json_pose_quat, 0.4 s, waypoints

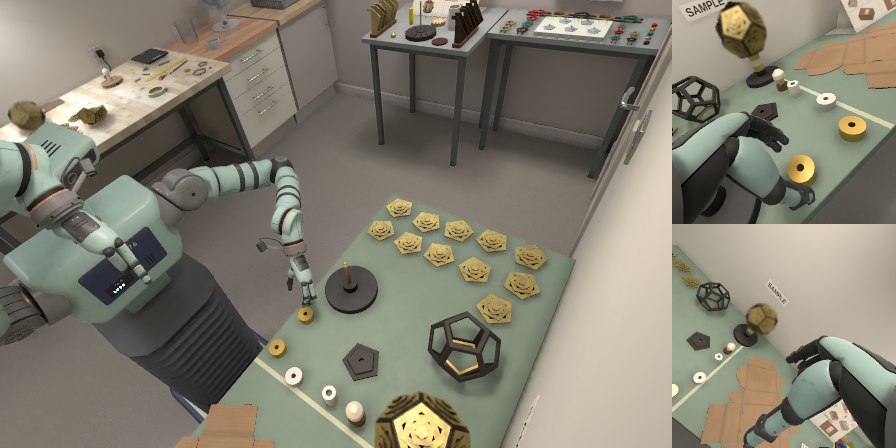R 405 -17 499, 0 0 -100, 100 0 0, 61, tips 13 -11 103, 13 89 104, 5 37 62. L 428 228 86, -12 -39 -91, -98 20 4, 56, tips 13 -5 105, 18 -73 105, 3 -74 105. Base. Camera 942 -58 927, -50 47 -73, 79 59 -16
{"right": {"position": [0.405, -0.017, 0.499], "rotation": [0.000, -0.707, -0.707, 0.000], "gripper": 0.061, "thumb": [0.013, -0.011, 0.103], "index": [0.013, 0.089, 0.104], "middle": [0.005, 0.037, 0.062]}, "left": {"position": [0.428, 0.228, 0.086], "rotation": [0.175, 0.622, -0.754, 0.118], "gripper": 0.056, "thumb": [0.013, -0.005, 0.105], "index": [0.018, -0.073, 0.105], "middle": [0.003, -0.074, 0.105]}, "base": [0.000, 0.000, 0.000]}

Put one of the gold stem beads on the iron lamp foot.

{"right": {"position": [0.405, -0.018, 0.500], "thumb": [0.013, -0.010, 0.103], "index": [0.014, 0.089, 0.104]}, "left": {"position": [0.456, 0.118, 0.064], "rotation": [0.182, 0.508, -0.834, 0.114], "thumb": [0.013, -0.005, 0.104], "middle": [0.003, -0.073, 0.105]}}
